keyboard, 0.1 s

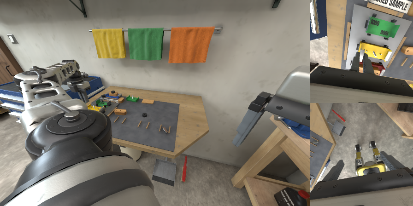R 181 147 68, 0 100 0, 56 0 -83, 110. L -440 336 561, 1 100 -1, 97 -1 -26, 11. Base. Head 56 32. Camera 429, 0 54 84, 100 0 0

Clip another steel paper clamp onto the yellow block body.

L> a1 f4 w1 x11
